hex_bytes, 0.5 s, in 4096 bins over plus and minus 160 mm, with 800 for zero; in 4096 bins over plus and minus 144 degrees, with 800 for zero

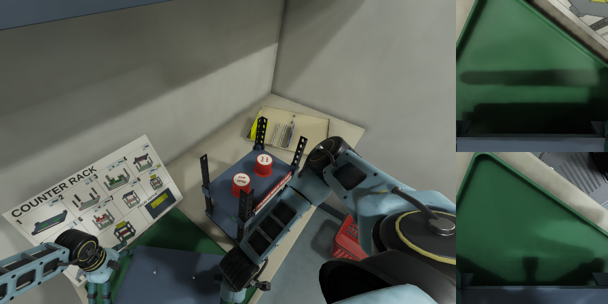R 9 720 156, -7 100 1, -12 0 -99, 112, tips 19 -92 115, 19 95 112, -19 79 124, -19 -76 127. L -335 720 196, 8 100 -1, 11 0 99, 112, tips 19 92 115, 19 -92 115, -19 -77 125, -19 77 126. Base. Head -32 44. Camera 1611, 0 70 72, 100 0 0

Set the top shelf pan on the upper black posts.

6CD71B4B87F78027B900080080080080080080080080080080080080088A77748F7FD7FE7B80008008008008008008008007F47FA80083A7CC800800800800800
